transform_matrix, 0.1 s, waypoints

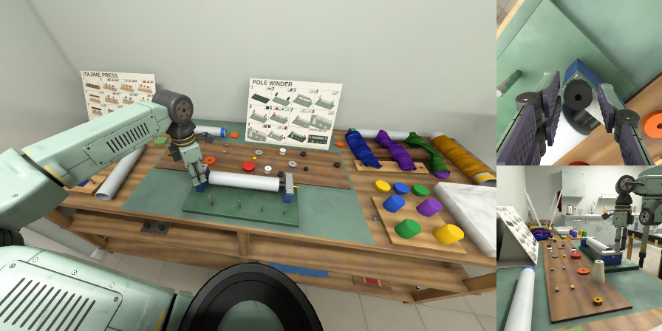R 611 193 105, 0 0 -100, 80 60 0, 36. Base. Head 2 45. Camera 238 3 531, 71 2 -71, 3 -100 0
matrix: -0.599 0.801 0.003 0.611 0.801 0.599 -0.001 0.193 -0.003 0.002 -1.000 0.105; gripper: 0.036
base: 0.000 0.000 0.000
head: 0.032 0.785

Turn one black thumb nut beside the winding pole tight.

matrix: -0.912 0.409 0.003 0.610 0.409 0.912 0.000 0.194 -0.003 0.001 -1.000 0.105
head: 0.026 0.785
